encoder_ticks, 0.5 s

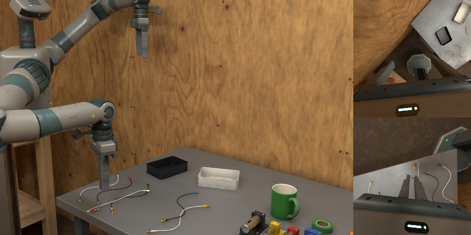R joints 118 105 -124 136 80 -90 21, 304 -506 86, 0 0 -100, -21 98 0, 15. L joints 132 23 -102 92 -52 95 -114, 540 82 462, 0 0 -100, 0 -100 0, 128. Torso joints 712. Camera 225 -1673 625, 26 93 -25, 96 -26 1
3389,3246,636,3598,2953,1022,2283,15,3545,2314,893,3093,1455,3127,754,128,712

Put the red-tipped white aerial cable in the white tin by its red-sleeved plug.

3343,3250,633,3603,2923,1060,2278,15,3547,2314,893,3091,1456,3129,753,128,711
